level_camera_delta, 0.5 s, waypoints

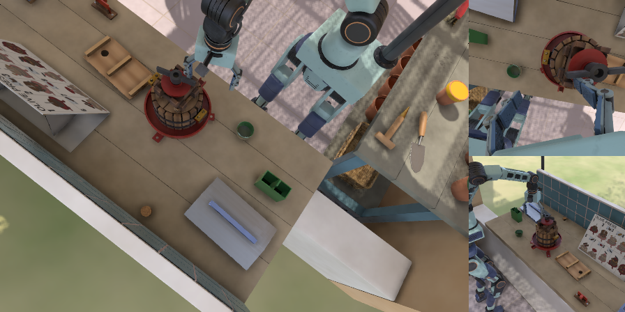R 51 740 420, -1 100 -1, -99 0 16, 112. Base. Camera 1019, 15 96 25, 99 -16 0

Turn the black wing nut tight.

R433502472500501500499 B500500500
